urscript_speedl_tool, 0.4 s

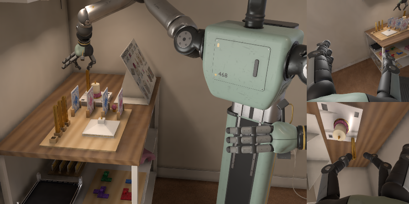R -353 525 1632, -13 94 32, -98 -7 -18, 27, tips 0 -23 145, 23 102 129, 0 21 146, -23 102 129. L 225 418 738, -94 17 30, 35 35 87, 126, tips 0 76 145, 23 -74 147, 0 -74 147, -23 -74 147. Base. Camera 1536, 1 40 92, 100 -2 0

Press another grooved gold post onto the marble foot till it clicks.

speedl(in_tool([0.211, 0.072, -0.090, -0.27, 0.05, -0.77]), a=5) # right
rq_move(200) # right
set_thumb([0.000, 0.000, 0.000]) # right
set_index([0.000, 0.000, 0.000]) # right
set_middle([0.000, 0.000, 0.000]) # right
set_ring([0.000, 0.000, 0.000]) # right
speedl(in_tool([0.000, 0.000, 0.000, 0.00, 0.00, 0.00]), a=5) # left
rq_move(0) # left
set_thumb([0.000, 0.000, 0.000]) # left
set_index([0.000, 0.000, 0.000]) # left
set_middle([0.000, 0.000, 0.000]) # left
set_ring([0.000, 0.000, 0.000]) # left
set_base([0.000, 0.000, 0.000])
